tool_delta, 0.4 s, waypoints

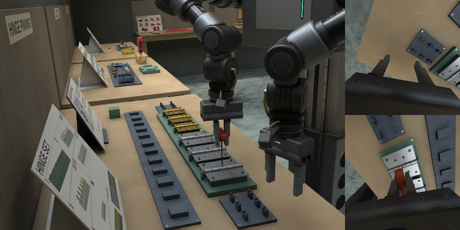R 118 396 944, 0 100 0, -100 0 -9, 15. L 227 410 717, 0 100 0, -54 0 84, 66. Base. Camera 514, -2 31 95, 100 6 0

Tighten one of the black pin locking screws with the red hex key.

R500499505500500542485 L500501499 B500500500
